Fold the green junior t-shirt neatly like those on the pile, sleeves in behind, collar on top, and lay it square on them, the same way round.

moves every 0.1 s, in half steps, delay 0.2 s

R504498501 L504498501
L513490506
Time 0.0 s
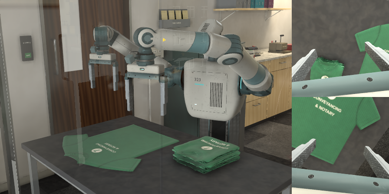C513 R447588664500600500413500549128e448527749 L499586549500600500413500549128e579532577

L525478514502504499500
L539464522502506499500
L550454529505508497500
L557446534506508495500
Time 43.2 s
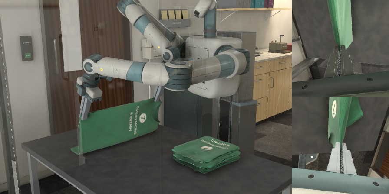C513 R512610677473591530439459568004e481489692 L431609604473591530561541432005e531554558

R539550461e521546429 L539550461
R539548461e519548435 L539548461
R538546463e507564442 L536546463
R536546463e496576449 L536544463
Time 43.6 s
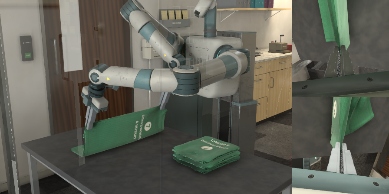C513 R519618670473591531439459568004e486496679 L438618597473591531561541432005e538558552

R536546465e489590453 L536544465
R536544465e488594457 L536544465
R536544465e487596461 L536542465
R535542467e488598465 L536542465
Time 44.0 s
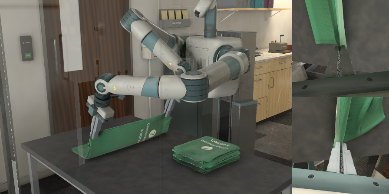C513 R525626663473591531439459568004e485509670 L444626590473591530561541432005e544562547

R533540466e493594469 L533540466
R533538466e496592472 L533538468
R533538468e497596474 L532538470
R532536470e498594479 L532534470
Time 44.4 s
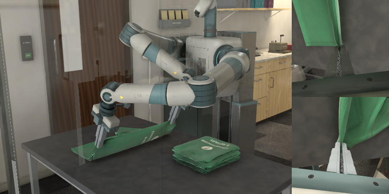C513 R530633657473591531439459568004e484525664 L449634584473591531561541432005e551566544

R529534471e501592482 L530532469
R529534471e503588484 L529532471
R527530473e504588487 L527528473e523524492
R526528474e507584490 L527528473e523522492
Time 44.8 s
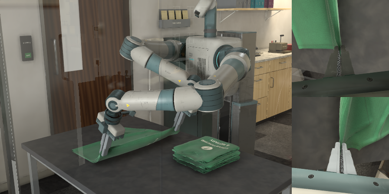C513 R536640651473591531439459568004e484541661 L455640578473591531561541432005e556569541

R524528476e512570489 L526526474e514518494
R524524476e514564489 L524522476e521516494
R523522478e515562492 L523520478e518516495
R523520480e515552492 L521520479e518514495
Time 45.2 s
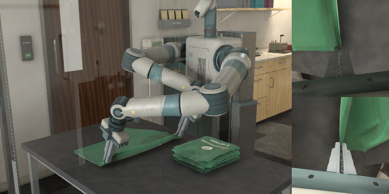C513 R540645647473591531439459568004e486554659 L459645574473591530561541432005e561571540

R514514488e512530493 L514512488
Re507514496
hold
hold
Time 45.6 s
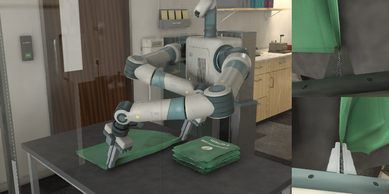C513 R542648644473591530439459568004e488560657 L462648571473591531561541432005e563573539

hold
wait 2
R500500506 L498496506
hold
hold
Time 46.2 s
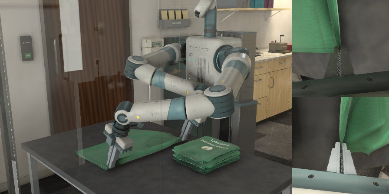C513 R542648644473591530439459568004e488560657 L462648571473591530561541432005e563573539

hold
hold
R502496501500500500510 L501498502498500499510
R502496501498500499518 L502498501496500499517
L502496501497500497500
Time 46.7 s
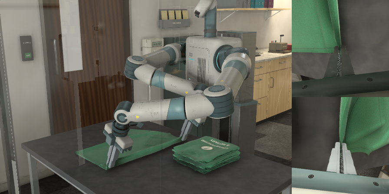C513 R542648644473591530439460568004e488560658 L461648571473591530561541432010e563573539

R502496501496500499522 L504496501497500497504
R504496501 L504496501497500497500
R504496499497500497500 L504496499497500497500
R505496497493500494500 L505496497493500494500
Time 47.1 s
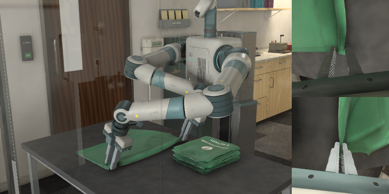C513 R543647644474592529438461568026e487560658 L461647571474592529562539432026e562572539

R508496494490500491500 L508496494490500491500
R511496491486500490500 L511496491486500490500
R514496488486500490500 L514496488486500490500
R518498482487500488500 L517494484486500490500
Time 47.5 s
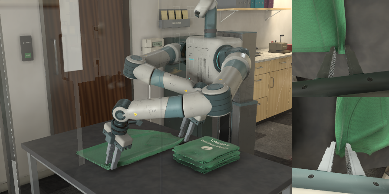C513 R543647643477594525437466570026e485560660 L462647570478594525563534430026e560571540

R518498480487500488500 L520496481487500488500
R521498479487500488500 L523496480487500488500
R521496479487500488500 L521496479487500488500
R518496482487500488500 L518494480487500488500
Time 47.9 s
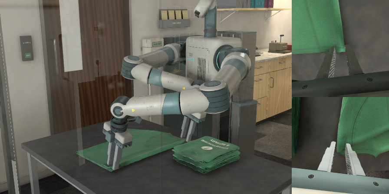C513 R546647640484597518435476572026e483561662 L465647567484597518565524428026e559568540

R515496484486500490500 L517494486487500488500
R512496489486500490500 L514496489485500487500
R509494492486500490500 L510494495487500488500
R503488497488500490500 L505486497488500490500
